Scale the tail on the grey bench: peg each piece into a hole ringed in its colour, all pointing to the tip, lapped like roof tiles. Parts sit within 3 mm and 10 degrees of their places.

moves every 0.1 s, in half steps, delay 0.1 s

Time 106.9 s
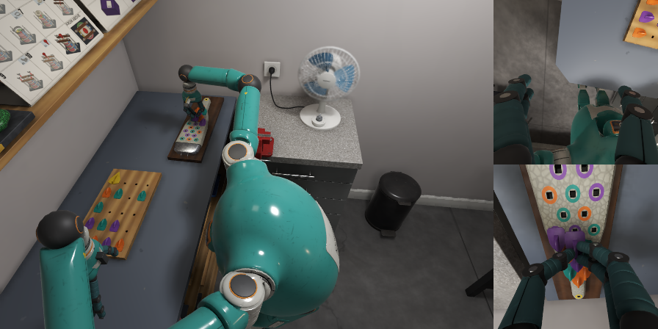C547 R437728548500600510401498517001t500491645i512510646m488508646e504666508 L414681324499600500498500600126t500575645i512426647m488426647e440658263

R500518500500498500500
R497516500
R499514498
R500512500
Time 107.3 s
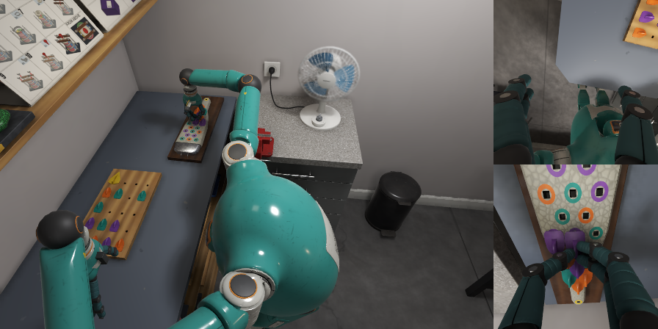C547 R437732548499599510401498516001t500491645i512510646m488508646e504666509 L414681324499600500498500600126t500575645i512426647m488426647e440658263

R500508500
hold
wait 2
R500504500t500502499i500498499m500498499
R500502500t500501500i500499500m500499500
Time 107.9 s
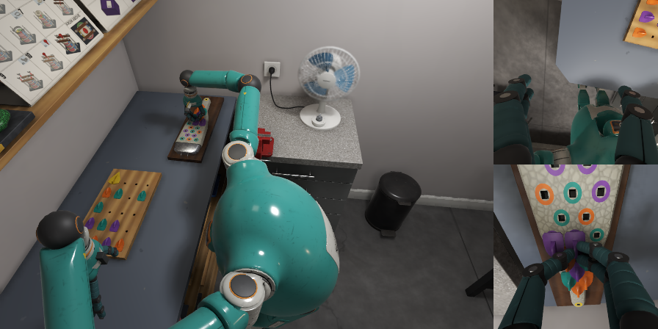C547 R437733548499599510401498516001t500491645i512509646m488508646e504666509 L414681324499600500498500600126t500575645i512426647m488426647e440658263

Rt500498500i500502500m500502500
Rt500497500i500503500m500503500
Rt500496500i500504500m500504500
Rt500496500i500504500m500505500
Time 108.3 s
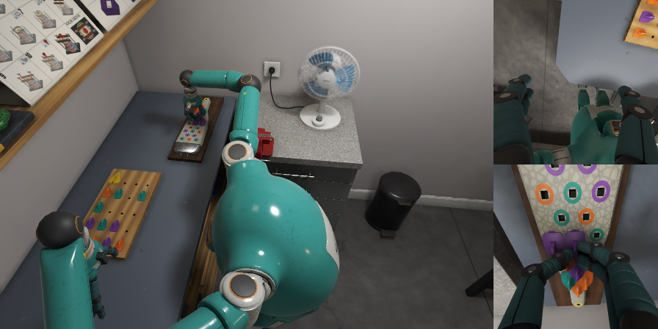C547 R437733548499599510401498516004t500489645i512511646m488509646e504666509 L414681324499600500498500600126t500575645i512426647m488426647e440658263

Rt500496500i500504500m500506500
R500498500m500506501
R498490501t500499500m500506502
R496482498m500506502
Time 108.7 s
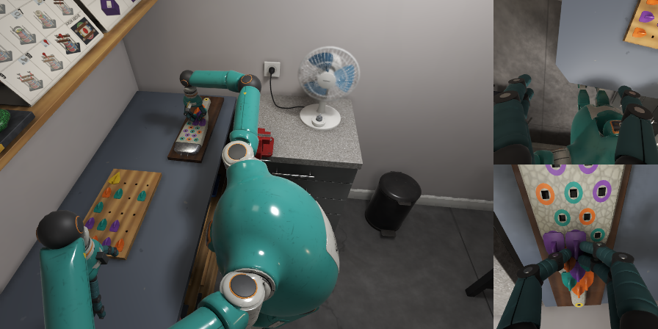C547 R438733548500600510401498516011t500484645i512515646m488511645e504666509 L414681324499600500498500600126t500575645i512426647m488426647e440658263

R488476484i500499500
R479474466m500501500e498506501
R462480446m500499500
R452488429i500500501
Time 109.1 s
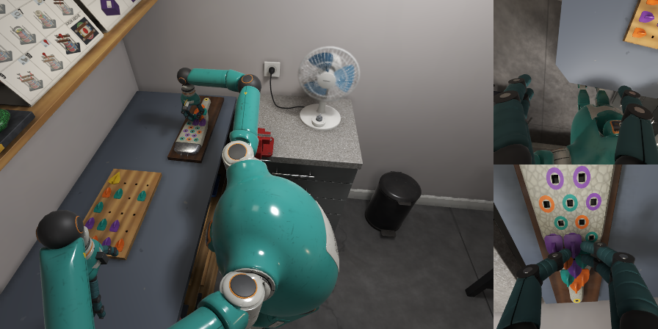C547 R435728544499599510401498516014t500484645i512515646m488516647e504666509 L414681324499600500498500600126t500575645i512426647m488426647e440658263

R445494419
R441498412
R441500409
R441500409
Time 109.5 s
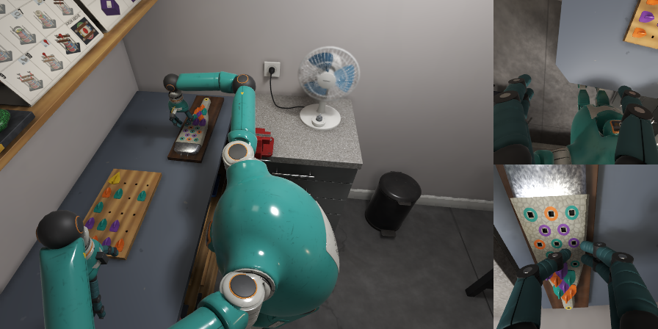C547 R422726524500599510401498516013t500484645i512515647m488515647e494666509 L414681324499600500498500600126t500575645i512426647m488426647e440658263

R439500411
R438500409
R438500409
R441500409500498500500
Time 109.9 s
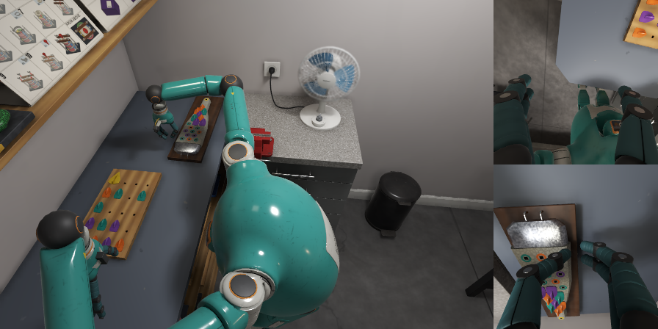C547 R410726507500599510401498516013t500484645i512515647m488515647e484666509 L414681324499600500498500600126t500575645i512426647m488426647e440658263

R441500409
R439500411e422498476
R439500411e419494469
R439498411
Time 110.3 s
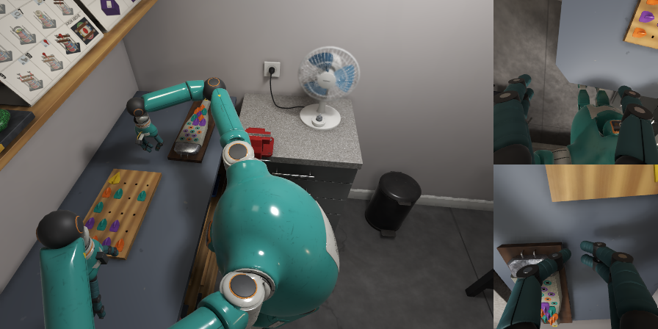C547 R397726486500599510401499515013t500484645i512515647m488515647e467666505 L414681324499600500498500600126t500575645i512426647m488426647e440658263

R441500409
R441500409
R439502411
R441502412
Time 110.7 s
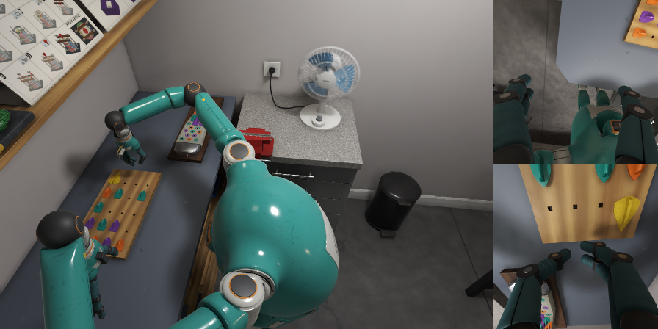C547 R382726464500599510401499515013t500484645i512515647m488515647e444667492 L414681324499600500498500600126t500575645i512426647m488426647e440658263

R445508419
R453518430e445504446
R466528448
R479530466500498500500
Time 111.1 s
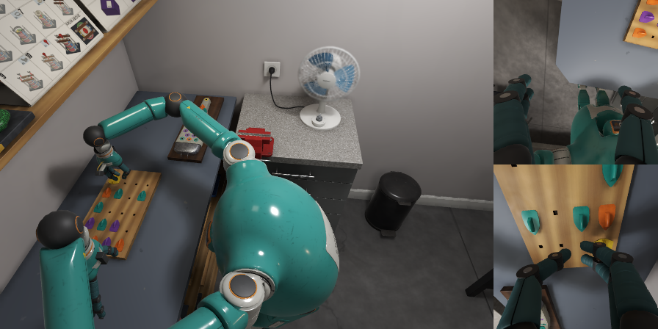C547 R371728448501599510401499516013t500484645i512515647m488515647e434668482 L414681324499600500498500600126t500575645i512426647m488426647e440658263

R490528482
R497518495
R500508500498500501500
R500502500
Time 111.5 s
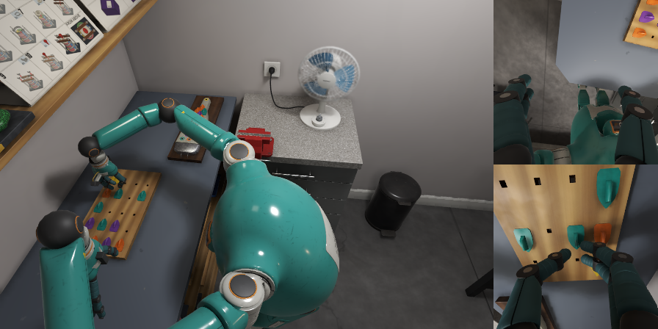C547 R368734443501599511401499515013t500484645i512515647m488515647e430670478 L414681324499600500498500600126t500575645i512426647m488426647e440658263

hold
hold
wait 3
R500512500
R500524500
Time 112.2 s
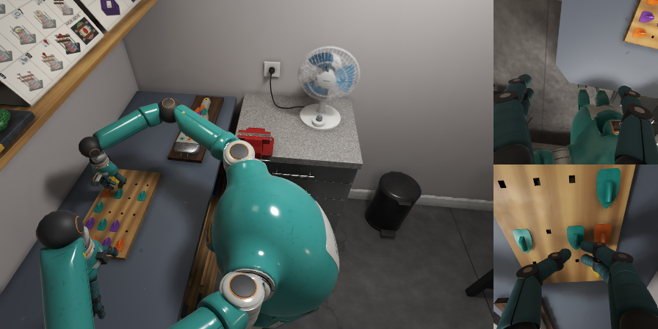C547 R368734443500600510401499515013t500484645i512515647m488515647e430671479 L414681324499600500498500600126t500575645i512426647m488426647e440658263

R500528500
R499526498
R499520498
R500512500
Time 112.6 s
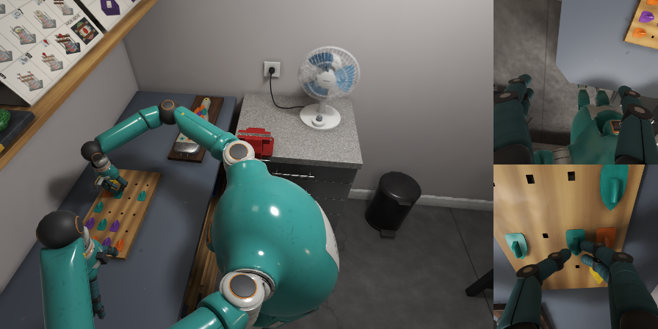C547 R368739443500600510401499515013t500484645i512515647m488515647e429673479 L414681324499600500498500600126t500575645i512426647m488426647e440658263

hold
R500502500
Rt500503501i500495500m500496500
Rt500504501i500494500m500495500
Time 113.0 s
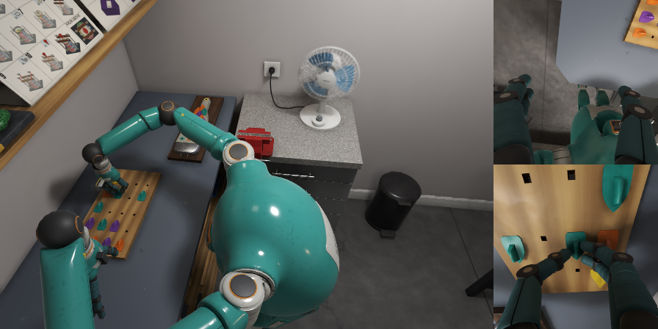C547 R368741443500600510401499515013t500484645i512515647m488515647e429674479 L414681324499600500498500600126t500575645i512426647m488426647e440658263

Rt500505500i500494499m500495500
Rt500506500i500494500m500494500
Rt500506500i500499500m500495500
Rt500501500m500494500
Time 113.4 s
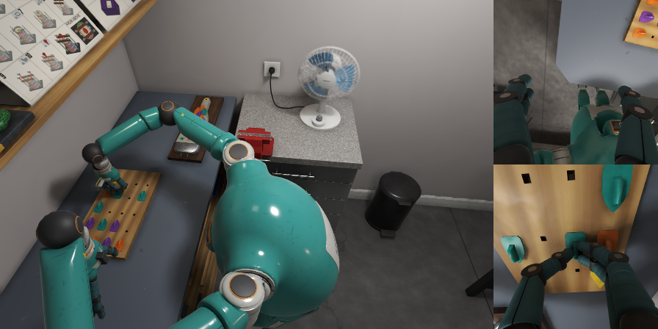C547 R368741443500600510401499515003t500489646i512510647m488510647e429674479 L414681324499600500498500600126t500575645i512426647m488426647e440658263

Rt500503498i500496498m500497498
Rt500506497i500493497m500495497
Rt500507497m500497498
Rm500496498
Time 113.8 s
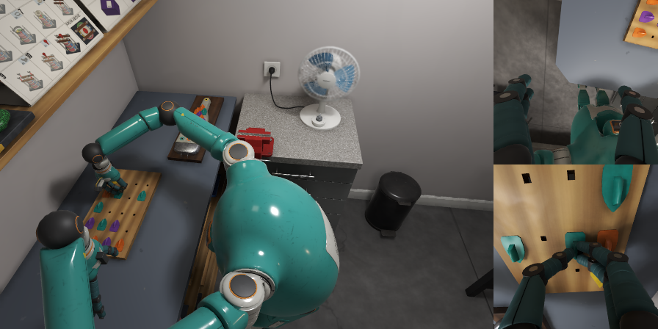C547 R368741443500600510401499515001t500490646i512509647m488508647e429674479 L414681324499600500498500600126t500575645i512426647m488426647e440658263

hold
hold
R498492501
R500482503
R502466503
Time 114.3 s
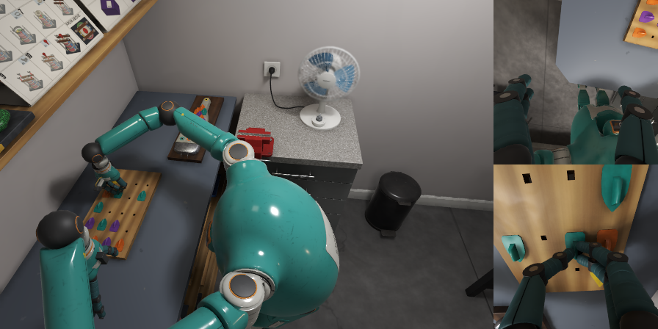C547 R368739443500600510401499515001t500490646i512509647m488508647e429673479 L414681324499600500498500600126t500575645i512426647m488426647e440658263

R505454507
R513444522
R524442542e531470530
R535452563e547474543
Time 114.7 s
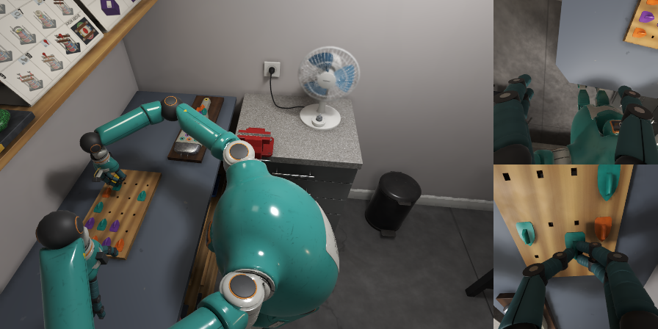C547 R371728448500600510401499515001t500490646i512509647m488508647e434668483 L414681324499600500498500600126t500575645i512426647m488426647e440658263

R544468577e558480552
R550482585
R549490588
R552500588
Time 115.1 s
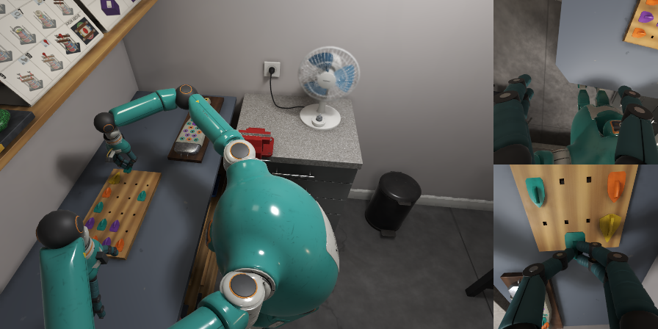C547 R380723464500600510401499515001t500490646i512509647m488508647e444665492 L414681324499600500498500600126t500575645i512426647m488426647e440657263

R551498586
R549500588
R549502588
R551500586
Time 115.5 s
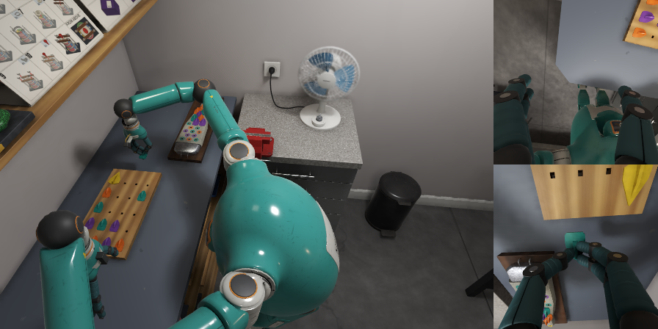C547 R391723484500600510401499515001t500490646i512509647m488508647e460666502 L414681324499600500498500600126t500575645i512426647m488426647e440658263

R551500586
R549500588
R551500589502502499500
R549500588
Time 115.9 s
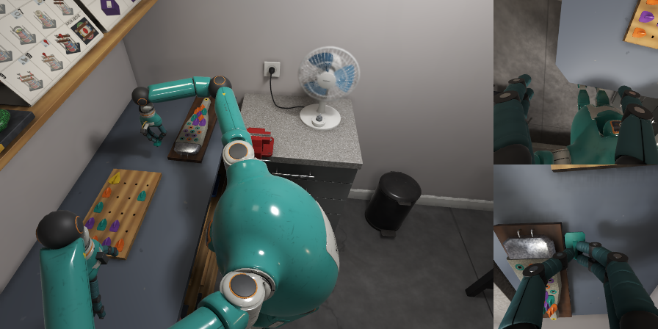C547 R403723503500600510401499515001t500490646i512509647m488508647e475666507 L414681324499600500498500600126t500575645i512426647m488426647e440658263

R549500588
R552500588
R552500588e545506505
R551500586
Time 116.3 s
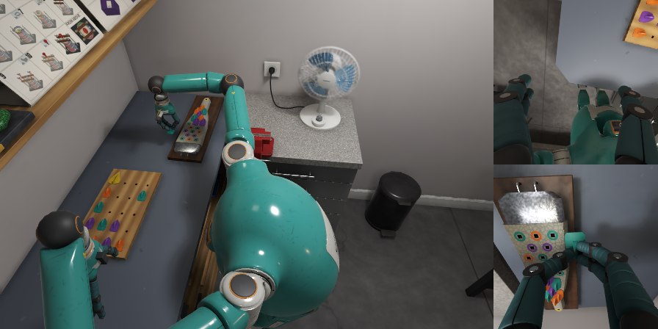C547 R414723523500599510401499516001t500490646i512509647m488508647e487665509 L414681324499600500498500600126t500575645i512426647m488426647e440658263

R547500584
R546504580
R542508571
R533510557
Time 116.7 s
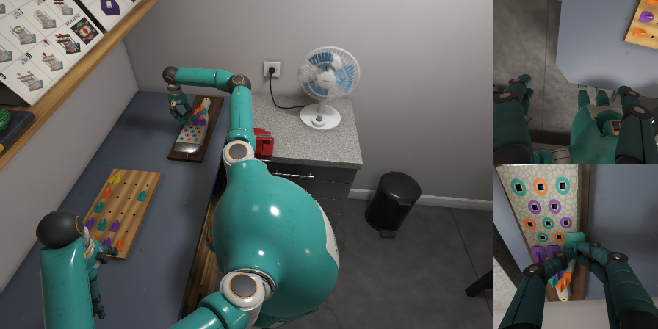C547 R424724541500600510401498515001t500490646i512509647m488508647e494666509 L414681324499600500498500600126t500575645i512426647m488426647e440658263

R522514541
R513514522
R507512510
R502506503
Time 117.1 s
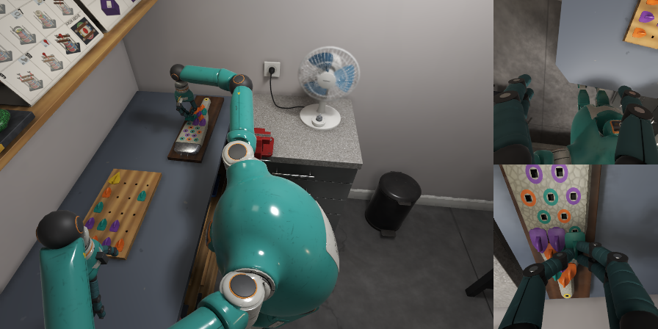C547 R429727549500599510401498515001t500490646i512509647m488508647e495666509 L414681324499600500498500600126t500575645i512426647m488426647e440658263

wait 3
R500500500
hold
hold
R500508500
R500516500
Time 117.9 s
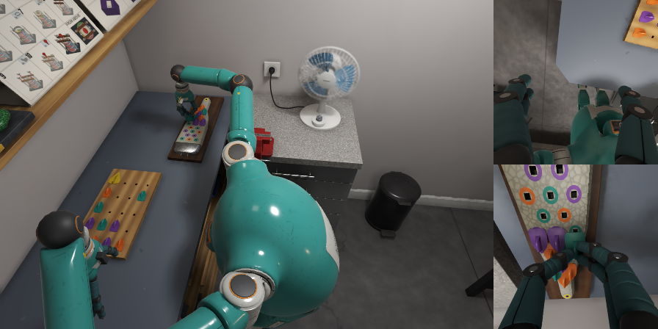C547 R429727549500599510401498515001t500490646i512509647m488508647e495666509 L414681324499600500498500600126t500575645i512426647m488426647e440658263

R498518501
R499518498
R499518498
R500514500
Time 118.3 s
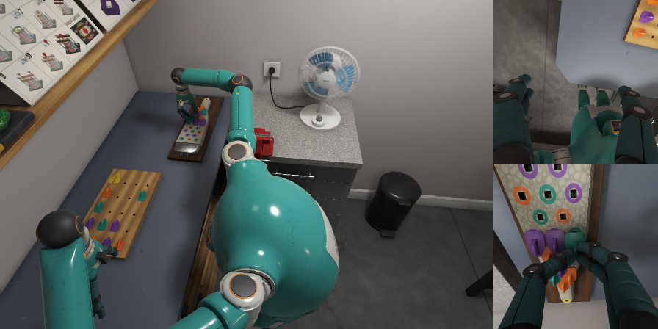C547 R429731549500599510401499516001t500490646i512509647m488508647e495666509 L414681324499600500498500600126t500575645i512426647m488426647e440658263

R500510500
R500508500
R500506500
hold
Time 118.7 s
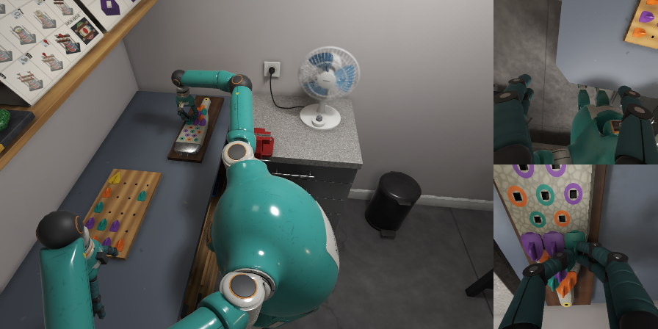C547 R429733549500599511401498516001t500491646i512509647m488509647e495666509 L414681324499600500498500600126t500575645i512426647m488426647e440658263

hold
R500504500t500503498i500497499m500498499
R500502500t500501500i500500501m500499500
Rt500498500i500502500m500502500
R501500502t500497500i500503500m500503500
Rt500496500i500504500m500504500
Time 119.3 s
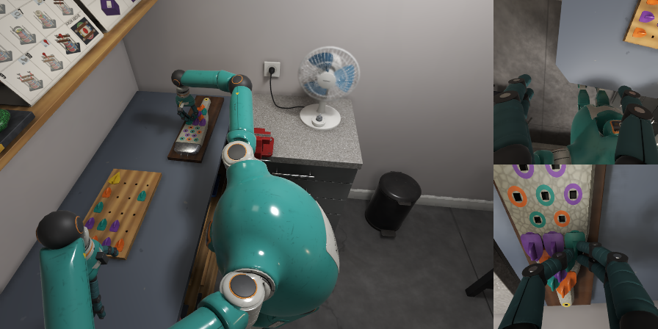C547 R429733549500599510401498516003t500489646i512510647m488509647e495666509 L414681324499600500498500600126t500575645i512426647m488426647e440658263

Rt500495500i500505500m500505500
hold
hold
R500492500i500501500
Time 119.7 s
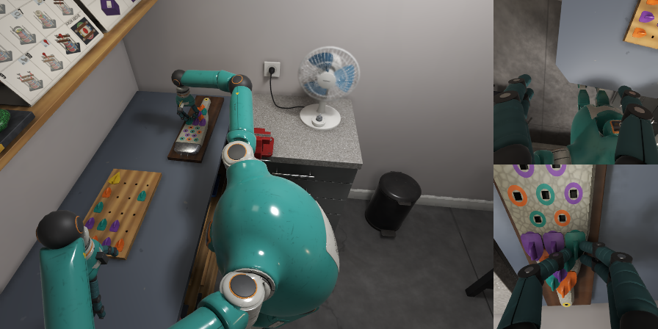C547 R429733549500599510401498516013t500484646i512515647m488514647e495666509 L414681324499600500498500600126t500575645i512426647m488426647e440658263

R498482497
R494476485
R489474466
R481480445
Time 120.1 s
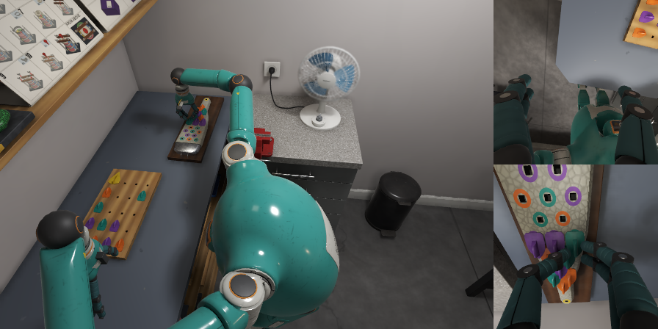C547 R428729547500599510401498516014t500484646i512515647m488515647e496666509 L414681324499600500498500600126t500575645i512426647m488426647e440658263

R474488425
R471494413
R469496407e491506501
R469498404
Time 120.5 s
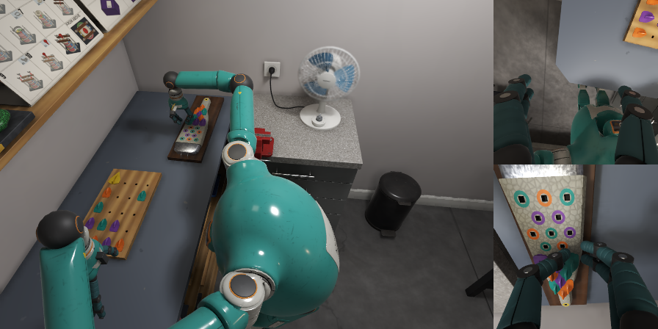C547 R422726530500599511401499516014t500484646i512515647m488515647e495666509 L414681324499600500498500600126t500575645i512426647m488426647e440658263

R469500404
R468500403
R466500404
R468500405
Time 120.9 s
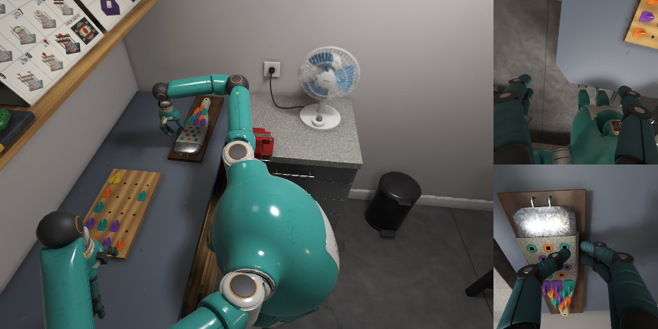C547 R416726511500599511401499515014t500484646i512515647m488515647e491666509 L414681324499600500498500600126t500575645i512426647m488426647e440658263

R468500405
R468500405498500501500
R469500404
R469500404
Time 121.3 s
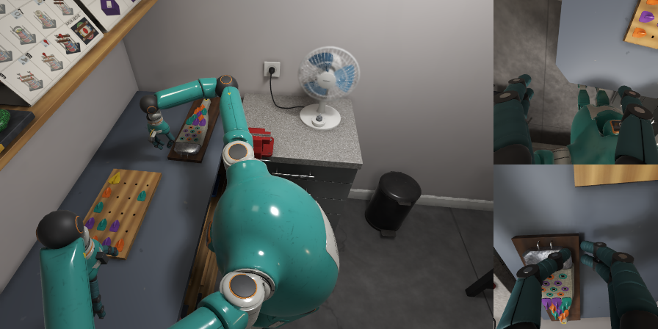C547 R409726490500599511401499516014t500484646i512515647m488515647e479666508 L414681324499600500498500600126t500575645i512426647m488426647e440658263

R468500405e432496480
R468500405e430490473
R468500405
R468502405
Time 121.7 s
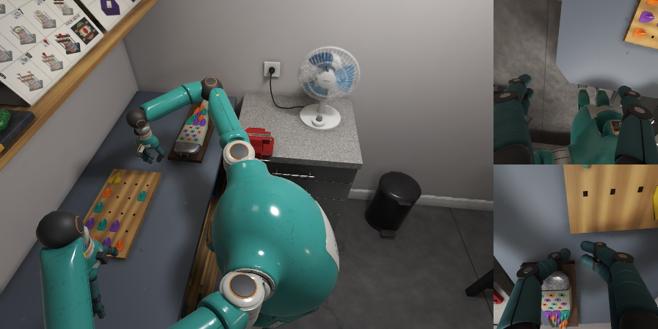C547 R402726469500599511401499516014t500484646i512515647m488515647e464665503 L414681324499600500498500600126t500575645i512426647m488426647e440658263

R469504407
R472512415
R475520427
R482526447
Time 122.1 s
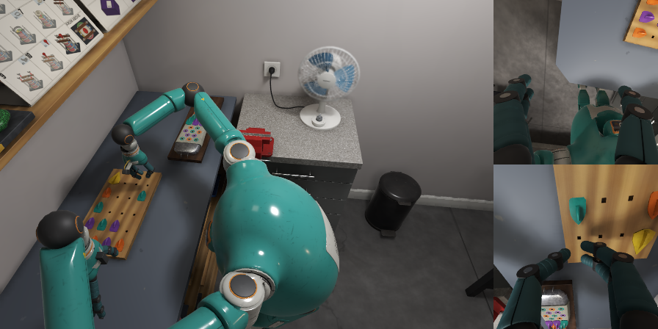C547 R395728446501599511401499516014t500484646i512515647m488515647e445666492 L414681324499600500498500600126t500575645i512426647m488426647e440658263

R489530466498498501500
R496526483
R498518494
hold
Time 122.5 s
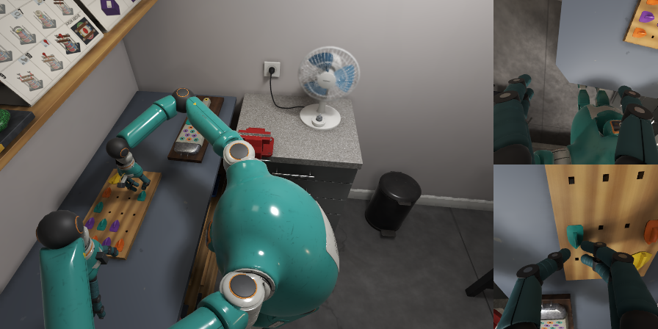C547 R393733439500599510401499515014t500484646i512515647m488515647e441668490 L414681324499600500498500600126t500575645i512426647m488426647e440658263

R500502500
hold
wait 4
R501512502
R502522503
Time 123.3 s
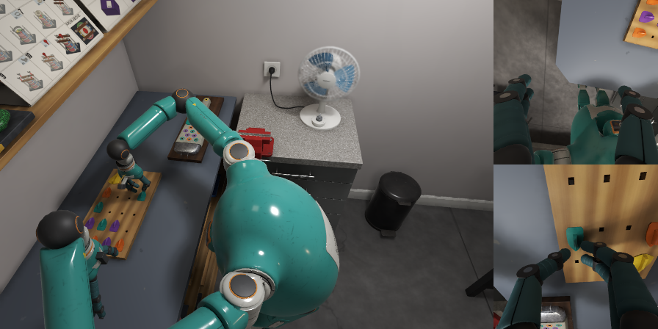C547 R393734439500599510401499515014t500484646i512515647m488515647e441668490 L414681324499600500498500600126t500575645i512426647m488426647e440658263

R501528502e498502497
R500526503
R500518500
R500514500
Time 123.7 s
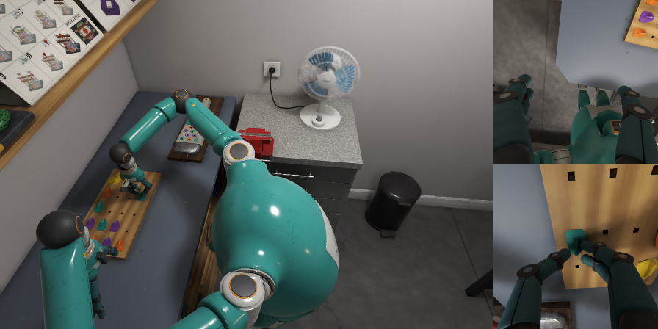C547 R393740440500599510401499515014t500484646i512515647m488515647e441670490 L414681324499600500498500600126t500575645i512426647m488426647e440658263

hold
hold
Rt500505500i500495500m500495500
Ri500494500
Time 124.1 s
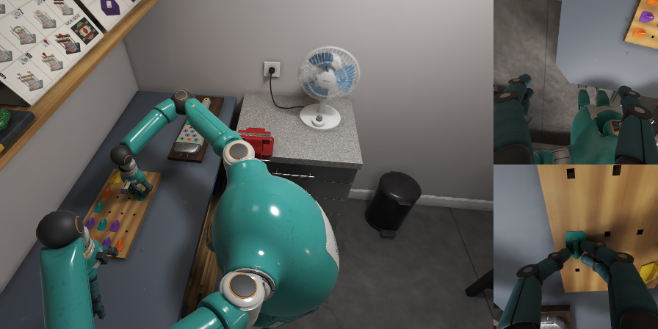C547 R393741440500599510401499515014t500484646i512515647m488515647e440670490 L414681324499600500498500600126t500575645i512426647m488426647e440658263

R500500500t500506500i500494500m500494500
Rt500506500i500494500m500494500
Rt500506500i500494500m500494500
Rt500502499i500497499m500498499
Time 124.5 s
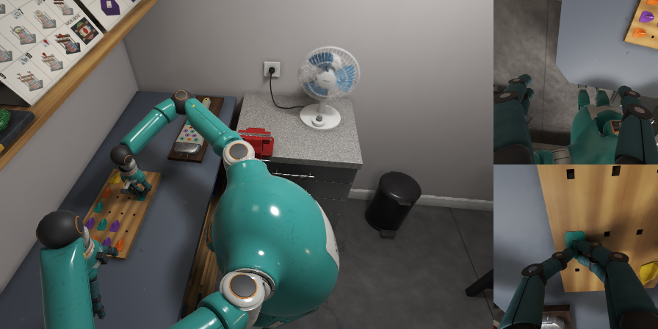C547 R393741440500599510401498515002t500490646i512510648m488509647e440670490 L414681324499600500498500600126t500575645i512426647m488426647e440658263

Rt500505497i500495497m500496497
Rt500506496
Rt500507497i500493497m500495498
hold
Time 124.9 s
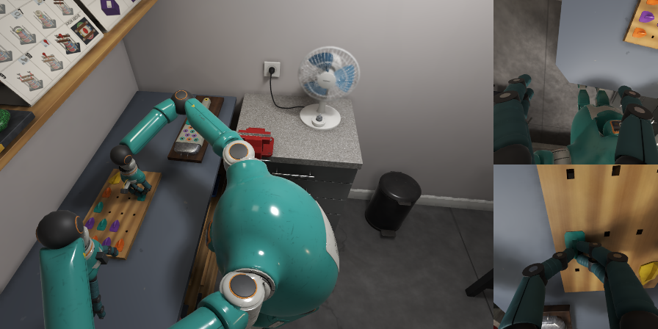C547 R393741440500599510401499515001t500490645i512509647m488508646e440670490 L414681324499600500498500600126t500575645i512426647m488426647e440658263

hold
R500492500
R500482500
R501466502t500506498i500494498
R503454508t500505499i500496499m500496499
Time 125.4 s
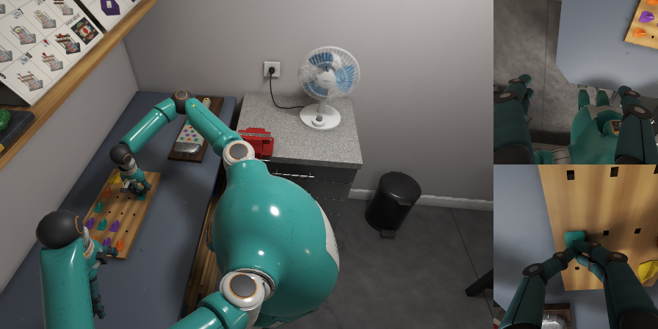C547 R393739440500599510401498515001t500491646i512509647m488508647e441669490 L414681324499600500498500600126t500575645i512426647m488426647e440658263

R510444525t500505498
R521442544
R532452566500502500500i500495498
R538466581
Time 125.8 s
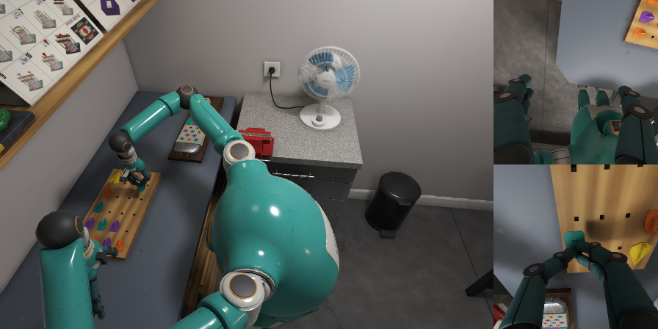C547 R395728445500600510401498515001t500490646i512509647m488509647e447666493 L414681324499600500498500600126t500575645i512426647m488426647e440658263

R542480588
R544492591
R543498592
R543500592
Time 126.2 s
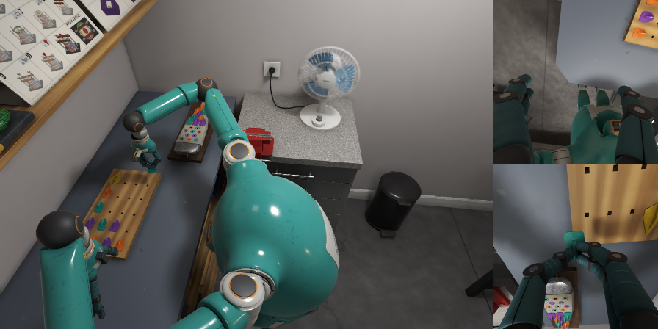C547 R405723467500600510401498516001t500490646i512509647m488509647e469665505 L414681324499600500498500600126t500575645i512426647m488426647e440658263

R544500591502502499500
R544500591
R543500592
R543500592500500500500e571506507
